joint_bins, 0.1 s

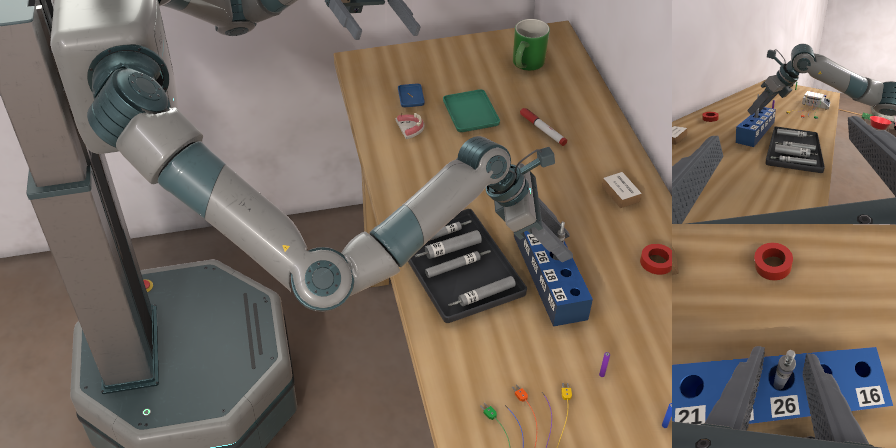R joints 50 40 -36 88 -145 81 37, 800 -412 90, 58 -12 -80, -21 -98 0, 40. L joints 28 35 -16 119 -81 56 -20, 572 82 260, 26 -96 -10, -92 -28 27, 128. Torso joints 682. Camera 280 -1505 1366, 7 69 -72, 99 -15 -5

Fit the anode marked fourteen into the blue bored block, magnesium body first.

128 128 128 128 128 128 128 1 128 128 128 128 128 128 128 255 128
